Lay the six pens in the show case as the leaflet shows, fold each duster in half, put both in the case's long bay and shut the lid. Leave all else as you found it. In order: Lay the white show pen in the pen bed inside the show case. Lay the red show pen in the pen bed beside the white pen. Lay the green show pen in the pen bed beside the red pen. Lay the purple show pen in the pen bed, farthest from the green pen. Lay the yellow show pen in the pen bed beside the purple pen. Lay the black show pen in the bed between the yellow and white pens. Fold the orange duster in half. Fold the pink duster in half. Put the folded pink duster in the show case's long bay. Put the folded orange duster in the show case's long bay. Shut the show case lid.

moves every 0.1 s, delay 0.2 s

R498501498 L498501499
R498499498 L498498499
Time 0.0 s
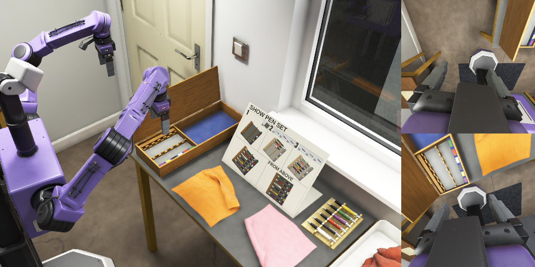C542 R461758548500600500548500412094e432710466 L400743623499600500547500412094e321720610

R498492498e502497509 L498491499e510490500
R499482499e502488509 L498481499e511480500
R499472498e502479509 L498471499e511471500
R498466498e501475510 L498465498e511465498
R498466498e501475509 L498465498e511465498
R498468499e501475509 L498467499e511466499
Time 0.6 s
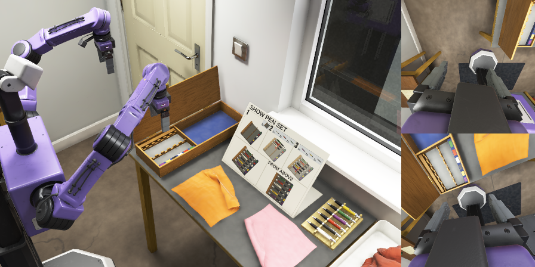C542 R461753548500600500548500412094e431706467 L400738623499600499547500412094e321715610

R499472499e503476509 L498472499e510469501
R499479499e504479508 L498479499e509475503
hold
hold
R498500498
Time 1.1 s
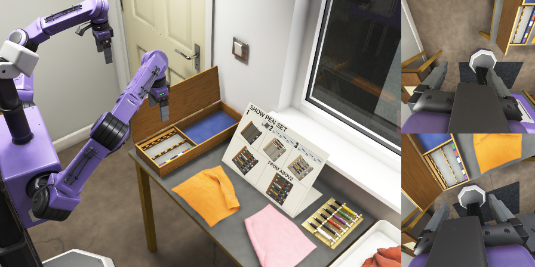C542 R461741548500600500548500412094e431694467 L400726623499600500547500412094e321703610

hold
hold
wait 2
B500500496
B501500488
L499500499 B502500475
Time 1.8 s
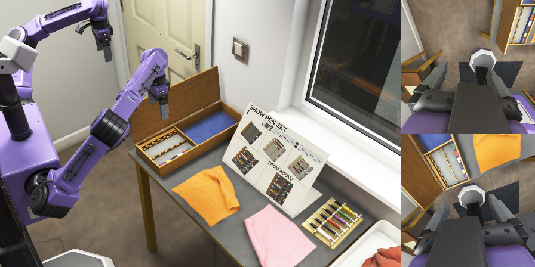C542 R461740548500600500548500412094e432692466 L400725623499600499547500412094e320702610

R500501497 B503500463
L501500498 B504500451
L501500497 B504500441
R499501496 B505500433
B506500426
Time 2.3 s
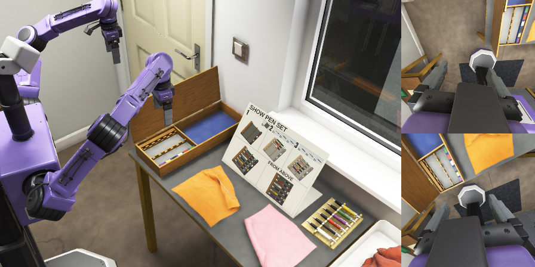C542 R467740538500600500540500408094e431692459 L412725618499600499540500408094e332702612

L498499498 B508500422
R499501498 B509500417
B509500414
B509500412
L498500498 B509500412
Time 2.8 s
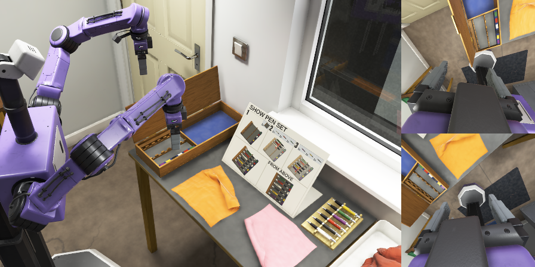C542 R478740505500600500516500401094e423692438 L446725597499600500515500401094e366702611

B509500413
R497501498 B509500415
B508500420
B507500427
B506500434
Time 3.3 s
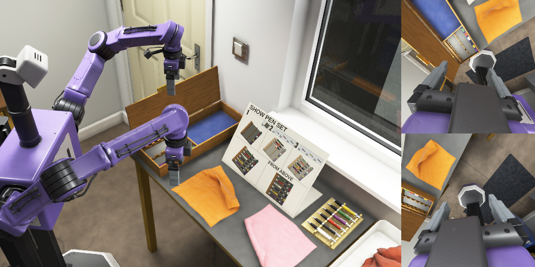C542 R481740466500600500486500401094e409692418 L477725562499600500486500401094e406701599

B506500443
R497500501 L496500502 B505500452
R498501501 L497500502 B504500463
B502500474
B501500486
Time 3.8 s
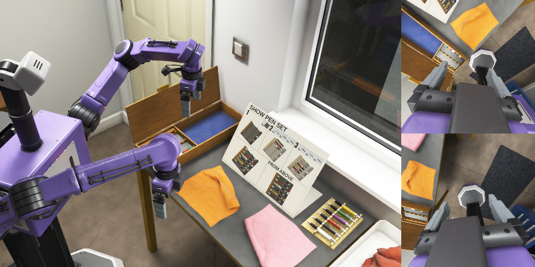C542 R476740437500600500465500406094e395692406 L493725532499600500464500407094e431701584

R497501502 L497500503 B503500496
B510500501
B520500502
R501503499 B531500500
B541500499
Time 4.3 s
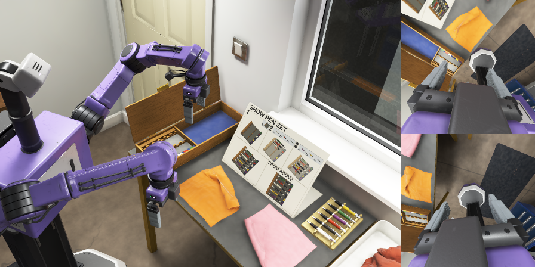C542 R474739431500600500461500408094e393692403 L496724525499600500460500408094e437702579

B550500498
B558500499
B565499499
B570499499
B573500500
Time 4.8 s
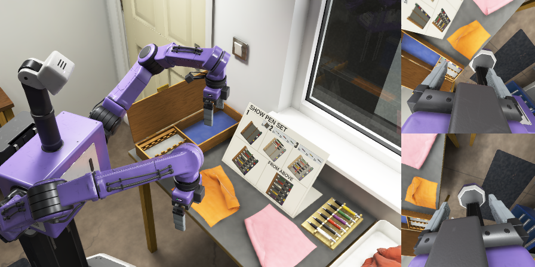C542 R494739425500600499461499408094e412693393 L515725520499600499460499408094e458699568

B575500503
B574500502
B572500501
B568500502
B564500501
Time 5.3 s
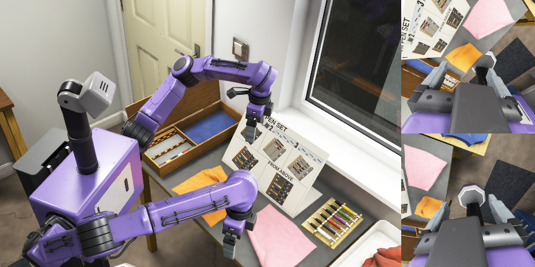C542 R526740406500600501461501408094e446693381 L547724501500600501460501408094e490701555

R504502496 B557500500
L496497496 B549500500
B539500500
B529500500
B518500500
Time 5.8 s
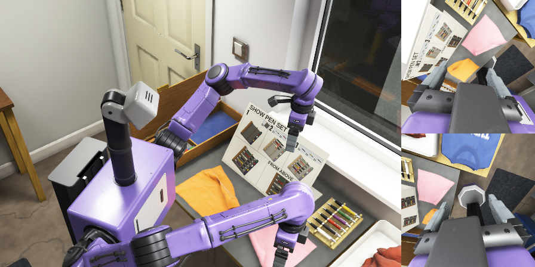C542 R556741396499600500461500408094e476694370 L577726491499600500460500408094e519701543

B508500501
B502500504
B499500510
B499500517
R500500501 B500500524
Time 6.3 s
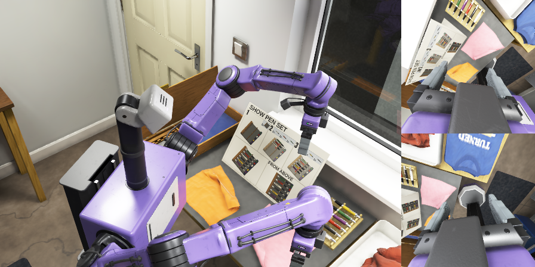C542 R563741394500600500461500408094e484694367 L584725488499600500461500408094e526701540

L502501502 B501500531
R502501500 B501500537
R500500500 B500500543
L498499501 B500500548
B500500554
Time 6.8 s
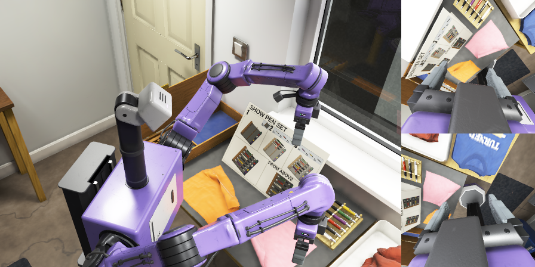C542 R567740404500600500469500405094e490694371 L580725500499600500469500405094e518701547

B500500559
R501500501 B500500565
L500500501 B500500570
B500500574
B500500578
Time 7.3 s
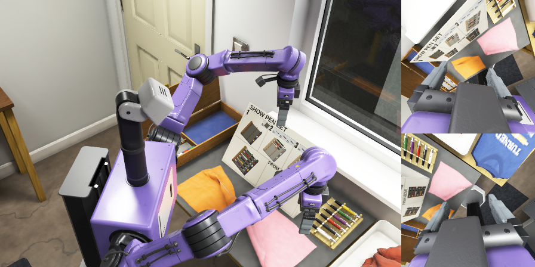C542 R574740429500600500487500401094e504694382 L568725526499600500487500401094e498701560

R499500501 B500500581
L499500500 B501500585
B501500587
B501500590
B500500592
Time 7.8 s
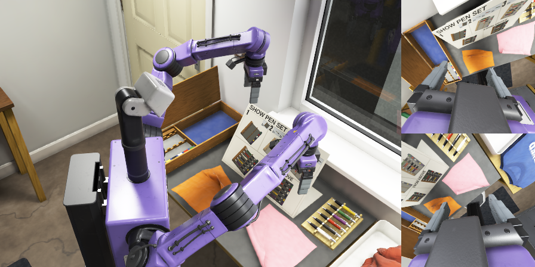C542 R575740465500600500514500401094e521694401 L543725557499600500514500401094e467701571

R499499500 B500500593
B500500594
L499499499 B500500594
B500500595
B500500594
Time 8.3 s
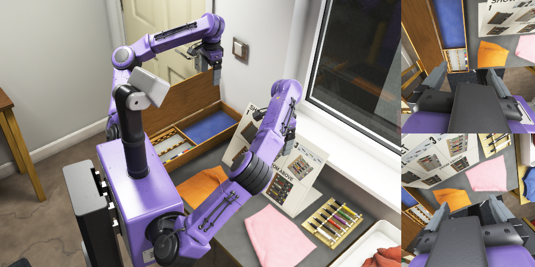C542 R564740506500600500544500410094e532694428 L505725583499600499544500410094e428702573

B501500593
B501500590
B500500588
B500500586
B500500583
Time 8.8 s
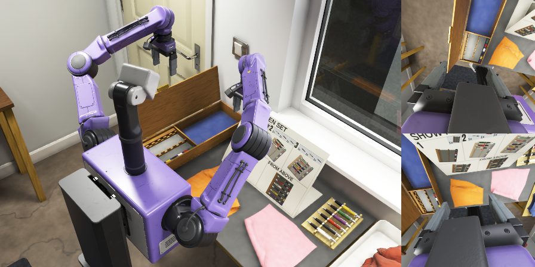C542 R540740542500600500571500429094e535694458 L460725596500600499570500429094e390701563

B501500580
B500500575
L501500500 B500500571
R501500499 B500500566
B501500561
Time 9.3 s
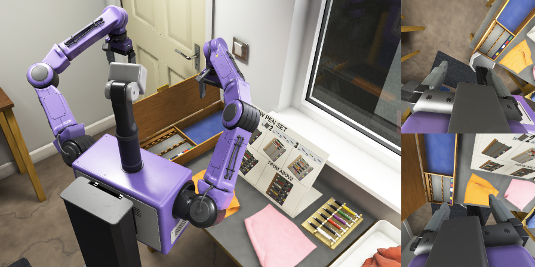C542 R511740566500600500588500452094e529694484 L419725596500600499587500451094e361701544

B500500556
L501500500 B500500550
B500500544
L501499499 B501500538
B500500532
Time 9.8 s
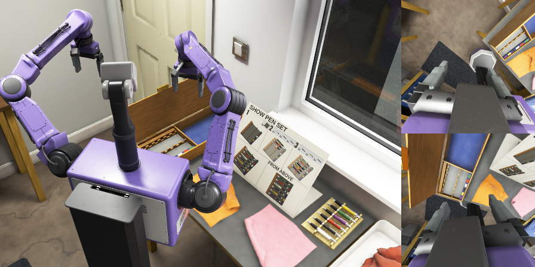C542 R486740577500600500596500471094e520694501 L389725588500600499595500470094e344701525

R502500500 L502500501 B500500525
B500500518
B500500512
R502500500 L502500500
hold
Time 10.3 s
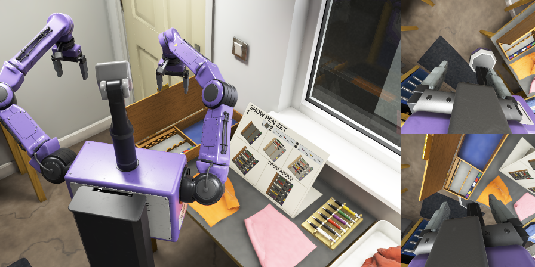C542 R473740581500600500598500481094e515694509 L376725582500600499598500480094e337701515

hold
L501499500
hold
hold
hold
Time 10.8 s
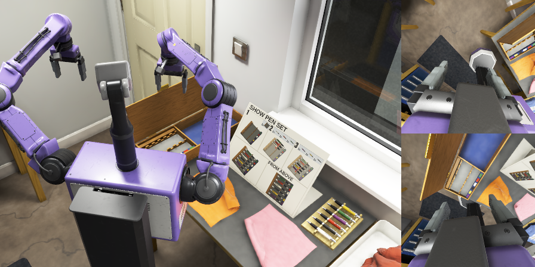C542 R472740581500600500598500482094e515694510 L375725581500600499598500481094e336701514

hold
R501503500500501499500
R502509501500502497500
R504521502500504495500
R506534503501506491500
R510547504502509488500e495505505
R514558504503511485500e493505505
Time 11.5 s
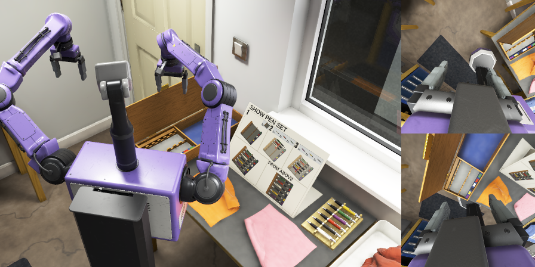C542 R472742582502600500598498480094e514694510 L375725581500600499598500481094e336701514

R518566503506513484500e492505505
R523570503509514483500e492505505
R527570503512515484500e492504504
R532566506516516486500e493502502
R535559508520517490500e494498499
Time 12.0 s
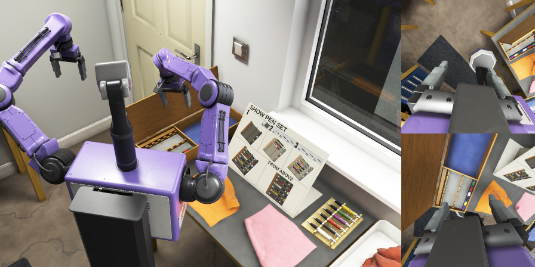C542 R477763583520598503592482466094e512696512 L375725581500600499598500481094e336701514

R536550510524517494500e495494495
R536540512527518499500e497490491
R536531512529518505500e498486488
R535524511530519511500e499483485
R533518508529518517500e500481482
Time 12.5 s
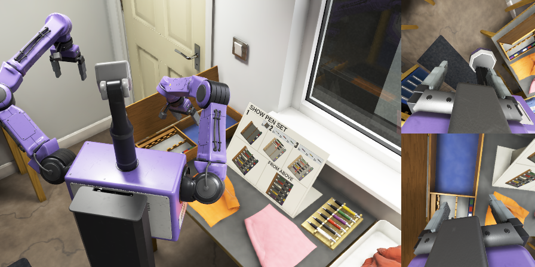C542 R490785586536591520580481443094e510696512 L375725581500600499598500481094e336701514

R531514502526517522500e500480479
R528511494522516526500e501479477
R526508485517513529500e501479475
R522505477513510530500e502479474
R518502470509507530500e502480473
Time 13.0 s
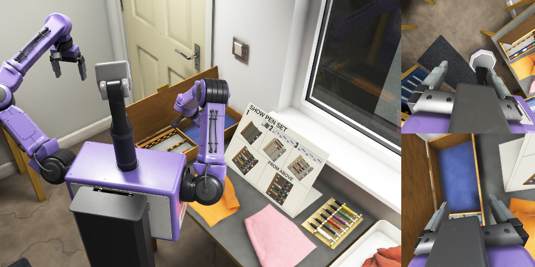C542 R502793588527585545564519425094e509689506 L375725581500600499598500481094e336701514

R513499464505504529500e503481473
R508496459503501528500e504482473
R503494456501498526500e505484473
R499492455500497525500e505486474
R496490456500496523500e505488475
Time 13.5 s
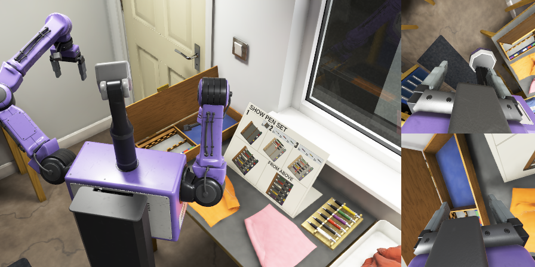C542 R509793578500584555543549425094e510682496 L375725581500600499598500481094e336701514

R493489459499496522500e504489478
R491489462499496519500e503491480
R491489467499497517500e502492483
R491490473500497514500e502494486
R493492479500498511500e501496490
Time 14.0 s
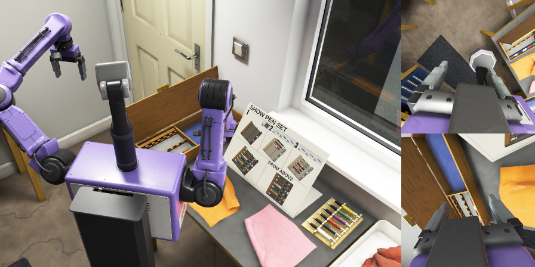C542 R508790562473579555530561426094e511677486 L375725581500600499598500481094e337701514

R495494486e501497493
R497497492500499504500e500499496
hold
hold
hold
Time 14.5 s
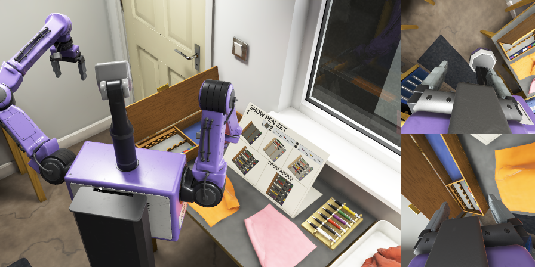C542 R505787554461575554523565427094e511675482 L375725581500600499598500481094e336701514

hold
R511503494495501496495
R523506487490503492484
R542511475482506486500e462501502
R557515464476509482490
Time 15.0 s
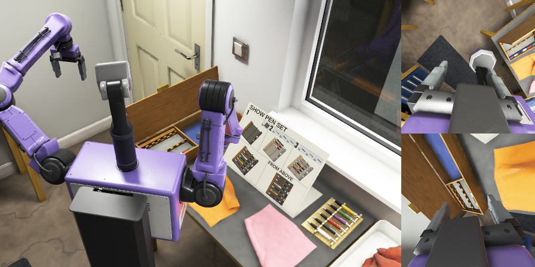C542 R506787553461576553523563426078e511675482 L375725581500600499598500481094e337701514

R569516454471512480500e456508513
R575516447470515481492e469509516
R578514442471518484500e482511520
R578513439474520487493e496510520
R575511436477522490500e507509521
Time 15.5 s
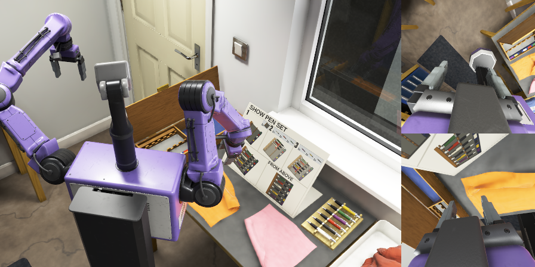C542 R528792538484594529523532408060e498676484 L375725581500600499598500481094e336701514

R572509435481524492496e516509521
R569507433486525495500e524507518
R567505432490526497495e533506515
R565505432494526499500e541506511
R565504433496527500495e548506507
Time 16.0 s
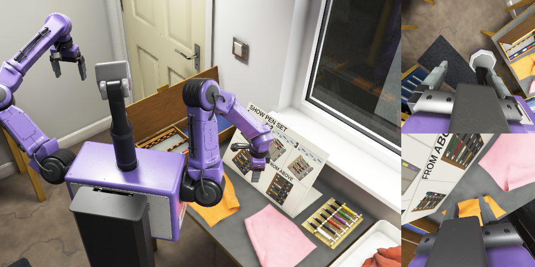C542 R555796515499600506496506400044e501679491 L375725581500600499598500481094e336701514

R566504434497528500500e554508504
R568504436497528500493
R570504439497529500500
R573504442497529500493
R575505448498529499500
